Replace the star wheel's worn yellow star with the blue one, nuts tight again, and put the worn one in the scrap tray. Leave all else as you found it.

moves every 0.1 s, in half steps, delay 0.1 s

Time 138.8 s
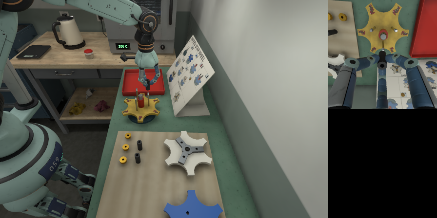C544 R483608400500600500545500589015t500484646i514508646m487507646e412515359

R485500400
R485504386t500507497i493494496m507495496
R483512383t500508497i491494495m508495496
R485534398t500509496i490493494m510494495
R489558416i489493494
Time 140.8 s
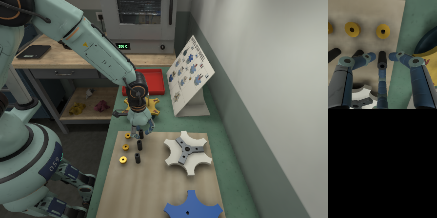C544 R478647361500600500545500589032t500475646i521512646m479512646e421519346

R500454500
R500426502
R499406506500504500500
R498402518500514500500
R496410536500526502500t500494501i505503500m495503500
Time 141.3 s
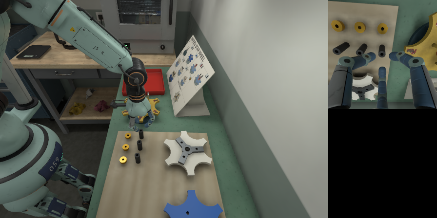C544 R478632361501600500546499589033t500475646i522512647m478512647e413513345

R495434564500546502500
R492454586500562500500t500495500
R492476604500576500500
R492492612500582500500
R490500606500578500500
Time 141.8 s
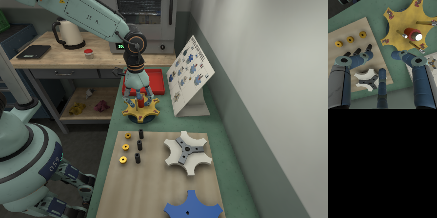C544 R476615380500600500582500558045t500469647i527515647m474515647e406509350

R492500594500568500500
R494502568502550500500
R496504540502532500500
R498504518502516500500
hold
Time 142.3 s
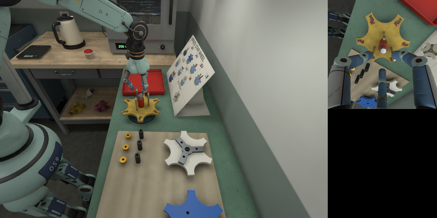C544 R474615401500600499600500508045t500469646i527515647m474515647e409513359

hold
hold
R500522498
R500546500
R500564500
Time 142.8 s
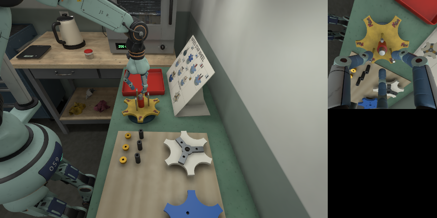C544 R474617402500600500600500505045t500469646i527515647m474515647e410514360

R500570500
R500560500
R500544500
R500534500
R500528500
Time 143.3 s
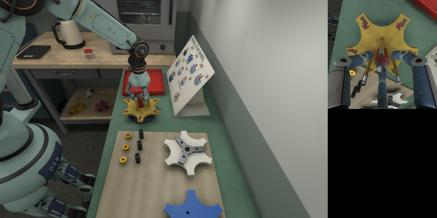C544 R474633402499600500600501505045t500469646i527515647m474515647e415519363

R500518500
hold
hold
Rt500505500i494497500m506497500
Rt500512500i489494500m511494500
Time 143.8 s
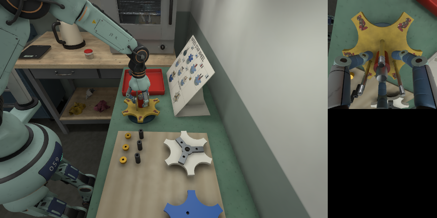C544 R474637402500600500600500505045t500469646i527515647m474515647e417521364

hold
Rt500503499i496497498m504497498
Rt500506497i491495495m510494495
Rt500511494i485491491m516491491
Rt500514494i483491491m518490490
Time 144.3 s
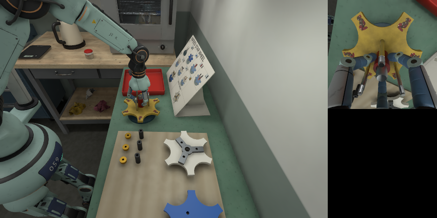C544 R474637402500600500600500505027t500478646i518510646m481510646e417521364

R500496500t500513495
R500490500t500508497i489494495m512494494
R500476500
R500460500
R500440500m512493495
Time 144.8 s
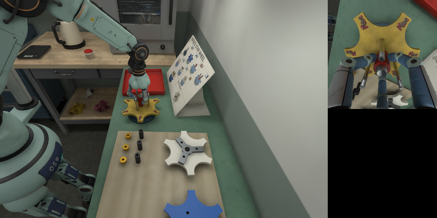C544 R474634402500600500600500505026t500479646i518510646m482510646e416520363

R498424500
R498416500
R500418500t500509496i486494494m514492493
R502432500t500511495i485493493m515491492
R502452500t500512495i483492492m517490491
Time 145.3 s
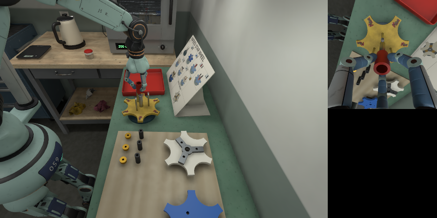C544 R474613402500600500600500505026t500479646i518510646m482510646e409513359

R500474500t500510496i486493494m515492493
Rt500508497i489494495m512493494
hold
hold
R508500483m512494494
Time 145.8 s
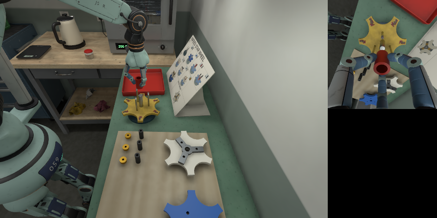C544 R474608402500600500600500506026t500479646i518510646m482510646e407512358

R518500462
R533500437
R541500420
R547500407
R549504401
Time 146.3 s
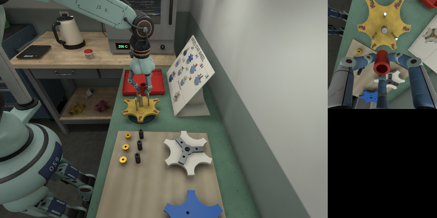C544 R482608387500600501600500506026t500479646i518510646m482510646e409511353

R549520403i488494495m513493494
R546538411t500510496i486493494m515492493
R536558432t500509497i488494495m513493494
R523574454t500510495i486493493m515492492
R513586475t500512495i484492492m516491492
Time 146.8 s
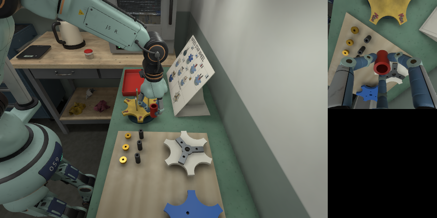C544 R493618364499600501600501506026t500479646i518510646m482510646e417515346

R505590491t500512494i483492491m517491491
R502590498m517490491
R500588500
R500572500
R500552500t500509496i488494494m513493493
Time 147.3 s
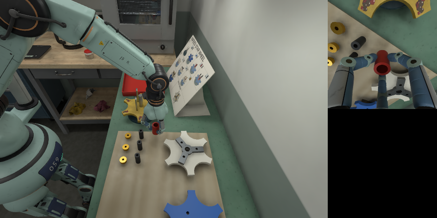C544 R494642362499600500600501505025t500479645i518510646m482510646e427524347

R500534500t500503499i496498498m505498498
R498522502t500499500i501501500m499501500
R500510502t500497500i503501500m497501500
R500504500t500495500i504502500m496502500
Rt500491500i508505500m492505500
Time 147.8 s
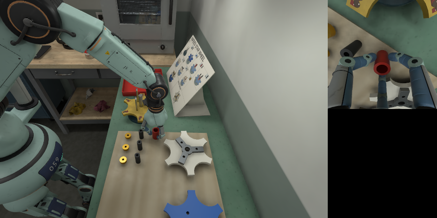C544 R494649362500600500600500505029t500477646i520511646m480511646e431528347

Rt500493501i506504500m494504500
Rt500496501
R500496500
R500476500
R500452500
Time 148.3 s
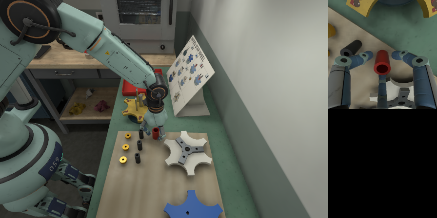C544 R494648362500600500600500505046t500469647i527516646m473515646e431528347

R498424500
R498402504
R490392521
R479396540t500494500i506503500m495503500
R466422567t500482500i516509500m484509500
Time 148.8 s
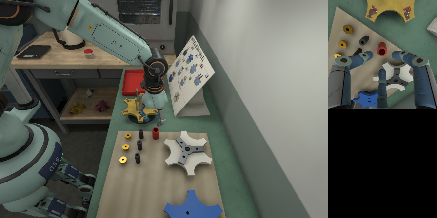C544 R493625365500600500600500505046t500469647i527516646m473516646e421519346

R456450590t500471500i525514500m475514500
R448476603t500465500i531518500m469518500
R446492607t500466500i531518500m469518500
R451500595500500500500t500477499
R458502584m490506499
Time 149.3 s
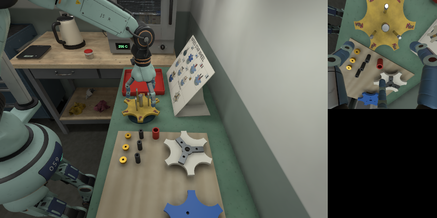C544 R480615390500600500600500505136t500423648i566538647m434538648e411513354

R469502561
R482504538t500500499
R492504517t500501500
hold
hold
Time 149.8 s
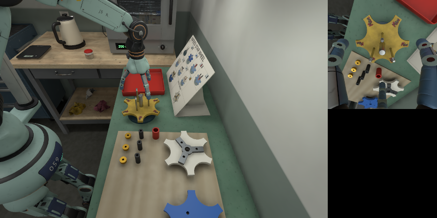C544 R474616402500600500600500505142t500418646i571541647m429541647e409513359

hold
R500518500
R500542500
R500564500
R500578500
R500582500
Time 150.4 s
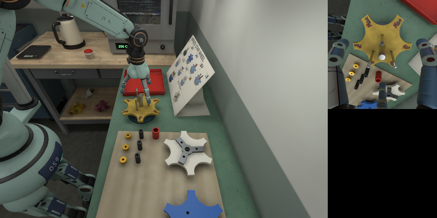C544 R474624402500600500600500505142t500418647i571541647m429541647e412516361

R500578500
R500562500
R500546500
R500534500
R500528500
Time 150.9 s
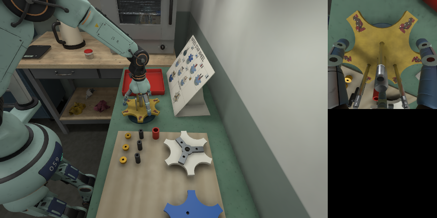C544 R474642402500600500600500505142t500418647i571541647m429541647e419523365

R498518498
hold
R500500500
Rt500505500i494497500m505497500
Rt500512500i489494500m510494500
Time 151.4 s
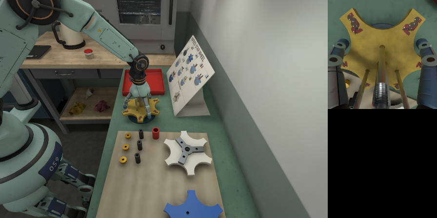C544 R474646402500600500600500505142t500418647i571541647m429541647e420524366

Rt500512500
Rt500506501i497498501m503498501
Rt500517504i476486504m525485504
Rt500534503i452472499m548471499
Rt500545499i440465490m560465491
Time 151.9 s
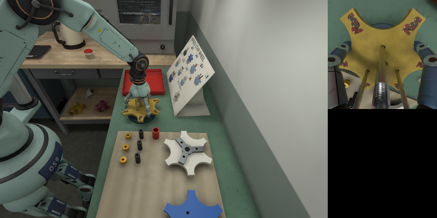C544 R474646402500600500600500505128t500428648i562536648m437536648e420524366

R500498500i441466490
R500492500t500546498m559467491
R500478500
R500462500m559466491
R500448500
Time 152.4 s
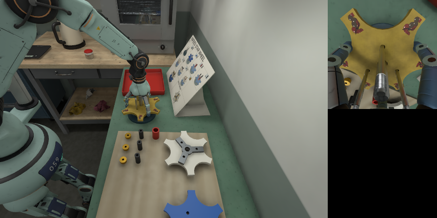C544 R474643402500600500600500505127t500429648i561536648m438536648e419523366

R500438500
R500434500
R500436500
R500436500
R500436500
